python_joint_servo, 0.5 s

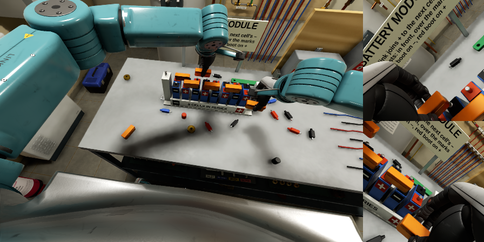R joints 78 53 -80 131 43 -90 85, 443 -201 159, -1 1 -100, 99 -16 -1, 14, tips 15 31 124, 24 60 126, 6 60 125. L joints 96 6 -95 79 55 -79 76, 564 -14 175, -2 9 -100, -100 2 2, 15, tips 16 -33 124, 23 -63 125, 6 -62 125. Torso joints 358. Base. Camera 119 9 538, 51 7 -86, 14 -99 0
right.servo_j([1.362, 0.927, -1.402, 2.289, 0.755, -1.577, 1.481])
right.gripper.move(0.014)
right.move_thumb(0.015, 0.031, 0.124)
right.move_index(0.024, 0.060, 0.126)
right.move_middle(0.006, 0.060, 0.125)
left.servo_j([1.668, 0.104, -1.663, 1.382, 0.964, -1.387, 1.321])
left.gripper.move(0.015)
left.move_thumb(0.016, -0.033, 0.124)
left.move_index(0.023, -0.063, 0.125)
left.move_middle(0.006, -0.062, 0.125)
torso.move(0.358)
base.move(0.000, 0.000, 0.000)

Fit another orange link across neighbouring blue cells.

right.servo_j([1.364, 0.928, -1.400, 2.292, 0.757, -1.578, 1.481])
right.gripper.move(0.000)
right.move_thumb(0.017, 0.054, 0.116)
right.move_index(0.022, 0.047, 0.121)
right.move_middle(0.005, 0.049, 0.120)
left.servo_j([1.648, 0.101, -1.674, 1.370, 0.943, -1.358, 1.321])
left.gripper.move(0.000)
left.move_thumb(0.015, -0.055, 0.116)
left.move_index(0.022, -0.053, 0.121)
left.move_middle(0.006, -0.051, 0.120)
